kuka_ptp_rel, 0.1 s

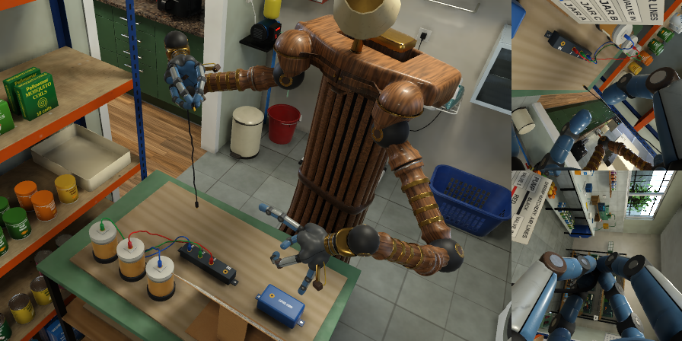R joints 59 68 -45 121 103 -61 38, 645 -152 670, 44 88 -20, 70 -19 69, 7, tips 0 -15 178, 13 0 179, 1 12 179, -14 -1 179. L joints 74 60 -68 115 100 -79 -135, 642 265 360, 26 -72 -64, 96 23 13, 28, tips 0 24 163, 146 0 158, 0 -24 163, -146 0 157. Torso joints 439. Base. Camera 1339 731 1364, -58 -50 -65, -71 69 11

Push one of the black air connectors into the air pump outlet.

R: PTP_REL {A1 -0.79, A2 1.11, A3 0.36, A4 -1.20, A5 0.19, A6 0.07, A7 0.12}
R: GRIP(0.0)
L: PTP_REL {A1 2.48, A2 -2.01, A3 -0.28, A4 -1.17, A5 0.26, A6 -0.17, A7 -2.25}
L: GRIP(28.3)
SET_torso({t1 2.1})
